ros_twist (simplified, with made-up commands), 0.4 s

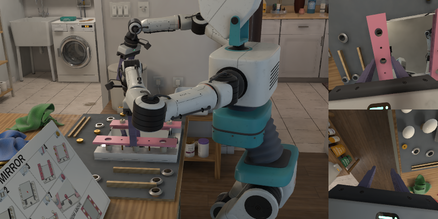R 673 -153 174, 32 -2 -95, 7 100 0, 56. L 355 295 89, 1 0 -100, 33 -95 0, 57. Base. Camera -273 1343 651, 41 -84 -35, -90 -43 -2

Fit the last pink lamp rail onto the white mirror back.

right_twist: {linear: {x: 0.000, y: 0.000, z: 0.000}, angular: {x: 0.00, y: 0.00, z: 0.00}}
right_gripper: {position: 0.056}
left_twist: {linear: {x: -0.002, y: -0.001, z: -0.012}, angular: {x: 0.00, y: 0.00, z: 0.00}}
left_gripper: {position: 0.049}
cmd_vel: {linear: {x: 0.000, y: 0.000}, angular: {z: 0.000}}
